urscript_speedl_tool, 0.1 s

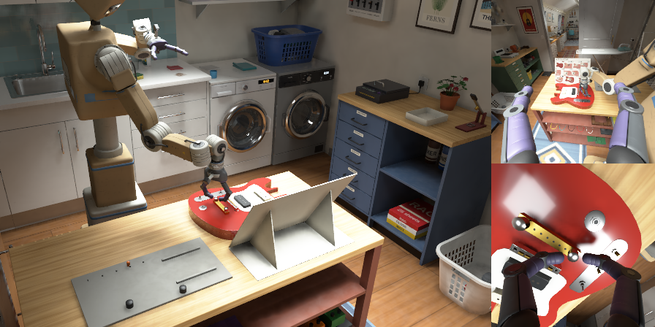R -91 918 1474, 0 100 0, -90 0 43, 25, tips 0 -21 130, 0 21 131. L -307 455 1877, 61 21 -76, -78 0 -62, 126, tips 0 75 146, 0 -74 147. Base. Camera 979, 1 46 89, 100 -3 0

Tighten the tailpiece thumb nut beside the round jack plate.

speedl(in_tool([0.000, 0.000, 0.000, 0.00, 0.00, 0.00]), a=5) # right
rq_move(208) # right
set_thumb([0.000, 0.025, 0.000]) # right
set_index([0.000, -0.029, -0.004]) # right
speedl(in_tool([0.000, 0.000, 0.000, 0.00, 0.00, 0.00]), a=5) # left
rq_move(0) # left
set_thumb([0.000, 0.000, 0.000]) # left
set_index([0.000, 0.000, 0.000]) # left
set_base([0.000, 0.000, 0.00])
